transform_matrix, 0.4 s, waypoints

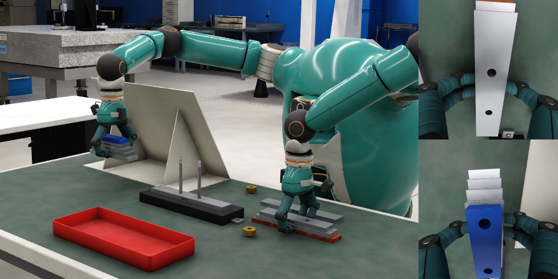R 589 -284 91, -1 0 -100, -98 -18 1, 29, tips 0 -25 130, 12 22 131, -12 21 131. L 437 227 -1, 2 0 -100, 98 19 1, 31, tips 0 27 130, 12 -22 130, -12 -22 130. Base. Camera 1454 1155 499, -62 -75 -21, -77 64 1
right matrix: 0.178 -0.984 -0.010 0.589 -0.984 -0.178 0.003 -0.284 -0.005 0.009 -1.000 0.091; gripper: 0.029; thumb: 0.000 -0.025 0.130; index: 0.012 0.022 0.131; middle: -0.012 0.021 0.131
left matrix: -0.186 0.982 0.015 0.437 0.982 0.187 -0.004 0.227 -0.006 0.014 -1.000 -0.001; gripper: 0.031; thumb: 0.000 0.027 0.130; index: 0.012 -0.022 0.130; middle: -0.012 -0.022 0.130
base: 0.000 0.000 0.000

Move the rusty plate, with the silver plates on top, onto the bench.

right matrix: 0.179 -0.984 -0.008 0.588 -0.984 -0.179 -0.001 -0.284 -0.001 0.008 -1.000 0.097; gripper: 0.015; thumb: 0.000 -0.002 0.116; index: 0.012 0.002 0.120; middle: -0.012 0.001 0.119
left matrix: -0.175 0.984 0.009 0.437 0.985 0.175 -0.003 0.227 -0.005 0.008 -1.000 0.014; gripper: 0.051; thumb: 0.000 0.036 0.131; index: 0.012 -0.034 0.131; middle: -0.012 -0.034 0.131
